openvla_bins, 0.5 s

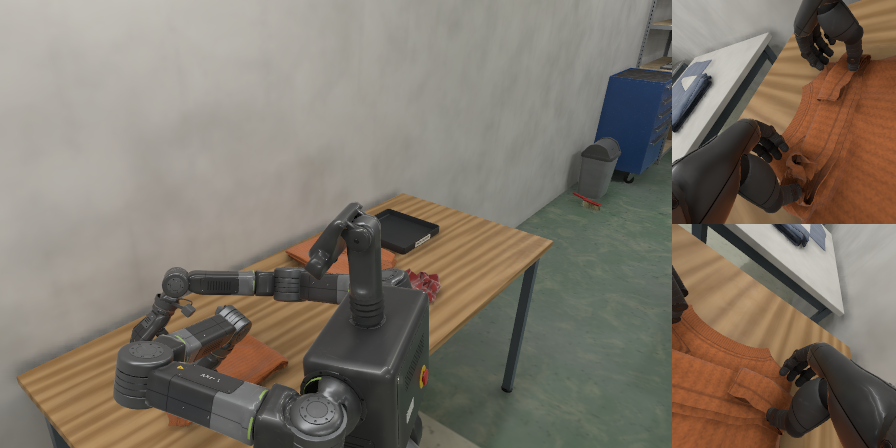R -483 364 1410, 3 88 47, -76 33 -56, 47, tips 15 16 124, 21 78 125, 4 78 126, -13 76 122, -28 76 110. L -336 420 1300, 5 89 45, 96 -17 23, 44, tips 15 -16 124, 21 -78 125, 4 -73 125, -13 -77 122, -28 -76 110. Base. Camera 992, 2 -90 -43

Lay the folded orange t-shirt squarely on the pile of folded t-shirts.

124 130 125 124 125 134 122 128 130 128 128 128 128 128 128 128 128 128 128 129 130 128 124 129 126 126 121 132 119 128 127 128 128 129 128 128 128 128 128 128 128 128 127 128 128 128 128
